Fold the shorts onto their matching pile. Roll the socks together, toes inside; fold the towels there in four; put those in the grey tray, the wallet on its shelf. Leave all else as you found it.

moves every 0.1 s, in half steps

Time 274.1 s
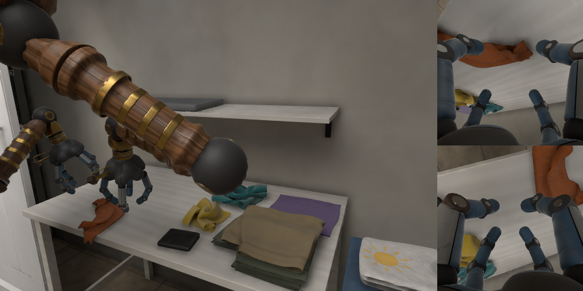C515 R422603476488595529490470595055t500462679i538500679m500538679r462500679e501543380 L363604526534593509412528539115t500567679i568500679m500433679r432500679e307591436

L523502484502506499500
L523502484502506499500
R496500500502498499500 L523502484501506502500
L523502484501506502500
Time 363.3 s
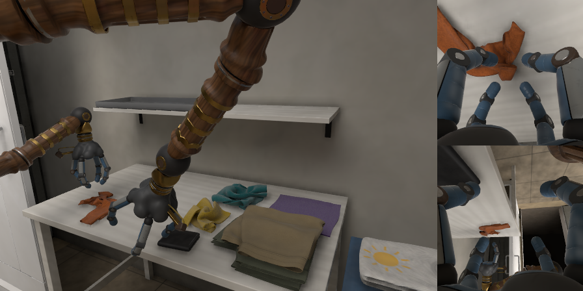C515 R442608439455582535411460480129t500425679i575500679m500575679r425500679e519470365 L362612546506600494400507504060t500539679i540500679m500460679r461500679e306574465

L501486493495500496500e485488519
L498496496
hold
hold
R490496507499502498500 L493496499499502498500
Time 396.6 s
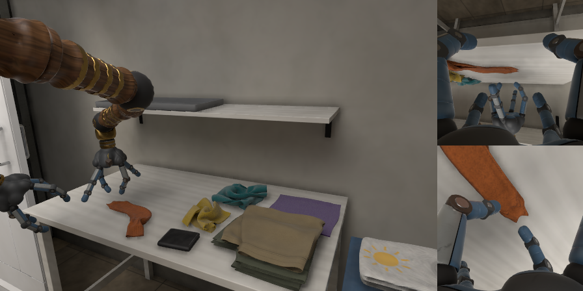C515 R390616530505600496411506545050t500465679i646500657m500535679r354500657e441512450 L349614483547573550415552504140t500580679i580500679m500420679r420500679e367559357

R479532516503514496500 L520510474506486494500e538444466
R489540508 L514506479e532462488
R495540503502500499500 L509504486500498500500e521480500
R496536500 L505502493
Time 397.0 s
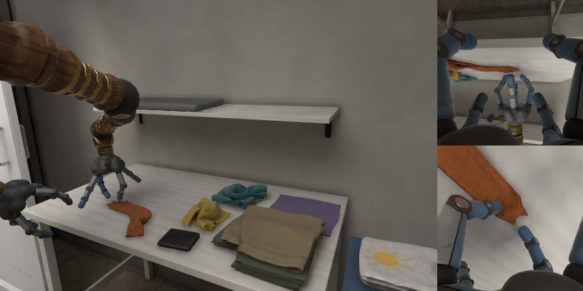C515 R387625533506600496414507551050t500465679i646500657m500535679r354500657e432517452 L352616479545571554416554500140t500580679i580500679m500420679r420500679e373550352

R497528499 L502500495
R498520496 L500500496
R499510498
hold
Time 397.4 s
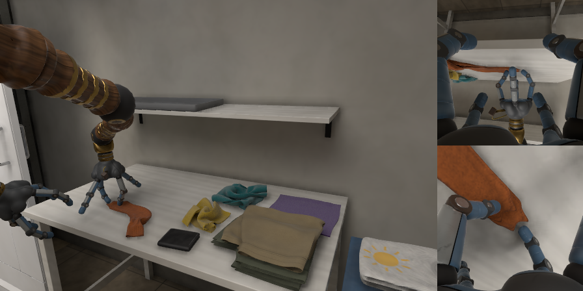C515 R387630533506600496414507551050t500465679i646500657m500535679r354500657e429520451 L353616478545571554416554500140t500580679i580500679m500420679r420500679e373549352

hold
hold
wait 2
R499500498
hold
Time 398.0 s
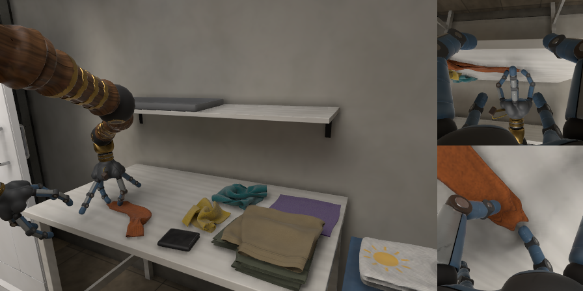C515 R387630533506600497414507551050t500465679i646500657m500535679r354500657e429520451 L353616478545571554416554500140t500580679i580500679m500420679r420500679e373549352

R500500496
R501500497
hold
R499500498
hold
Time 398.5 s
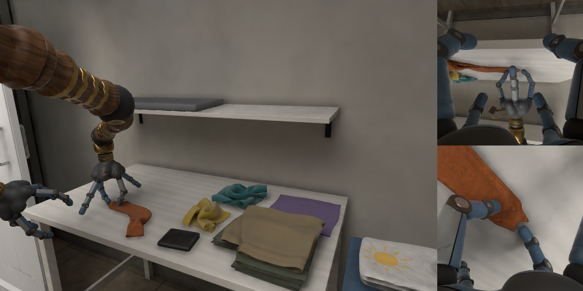C515 R387630533506600497414507551049t500465679i646500657m500534678r354500657e429520451 L353616478545571554416554500140t500580679i580500679m500420679r420500679e373549352

Rm499501501
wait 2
R501500497t500505500m500497501
R501500497499502498500t500506500m500496501
Rt500506500m500495500
Rt500506500m500494500
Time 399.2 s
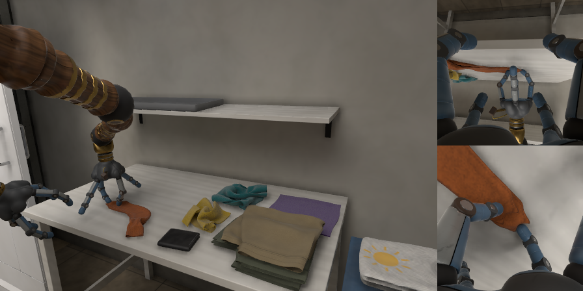C515 R387630533506600496414507551039t500471679i646500657m500530679r354500657e429520451 L353616478545571554416554500140t500580679i580500679m500420679r420500679e373549352

R501500497498500496500t500506500m500494500
Rt500506500m500495500
Rt500506500m500495500
R498500496499500498500t500506500m500495500
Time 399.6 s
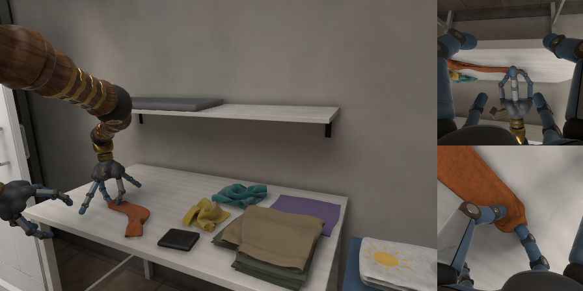C515 R387630533508600495415509551025t500479680i646500657m500523679r354500657e427520451 L353616478545571554416554500140t500580679i580500679m500420679r420500679e373549352

R498500496498500496500t500506499m500495500
R499500498498500496500t500506499m500495500
R499500498498500496500t500506499m500495500
R499500498498500496500t500505500m500495500
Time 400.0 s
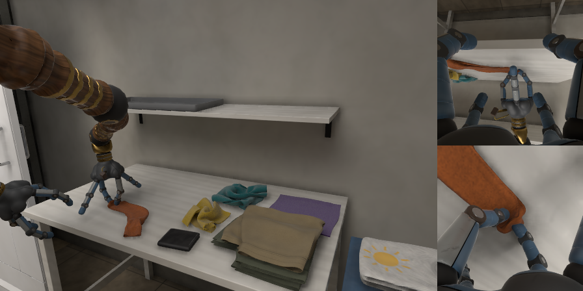C515 R387630533510599494415512551013t500485679i646500657m500518679r354500657e424520452 L353616478545571554416554500140t500580679i580500679m500420679r420500679e373549352

R499498498497500495500t500505500m500495500
R498498496497500495500t500505500m500495500
R498500496497500495500t500505500m500495500
R499500498496500493500t500505500m500495500
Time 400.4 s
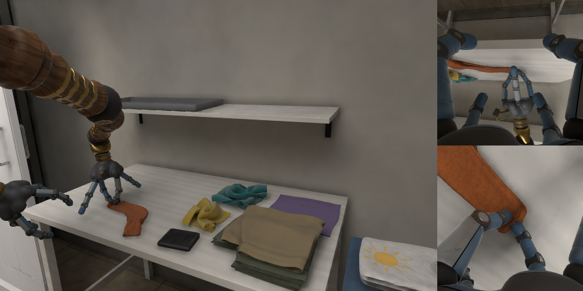C515 R387630533514599491415516551003t500490680i646500657m500512679r354500657e420520452 L353616478545571554416554500140t500580679i580500679m500420679r420500679e373549352

R499500498496500493500t500506499m500494499
R499502498496500493500t500503498m500497499
Rt500509495i498500502m500489494r502500501
R500502496t500514492i494500505m499483490r506500505
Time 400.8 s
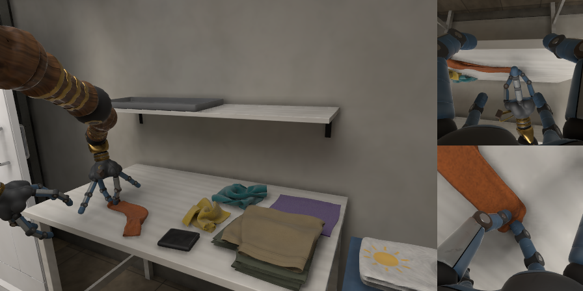C515 R387630533517598489416521550001t500490680i646500658m500511680r355500659e412520453 L352616478545571554416554500140t500580679i580500679m500420679r420500679e374549352

Rt500517490i493500506m500479487r507500506
R503500496i492500506r508500506
Ri492500506r508500506
Ri492500506r508500506
